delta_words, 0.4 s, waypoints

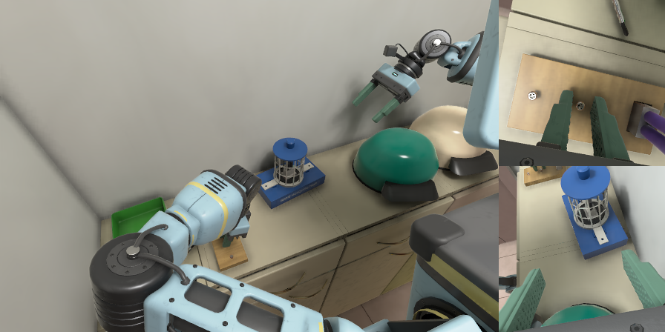R 306 437 646, -68 70 -24, -34 0 94, 80. L -105 653 377, -29 95 -10, -37 -1 93, 20. Base. Camera 690, -4 71 71, 100 6 0

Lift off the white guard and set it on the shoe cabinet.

R near 1 tipaway 0 L right 13 up 38 away 14 tipnear 4 cw 16 tipright 2 open 22 B500500500
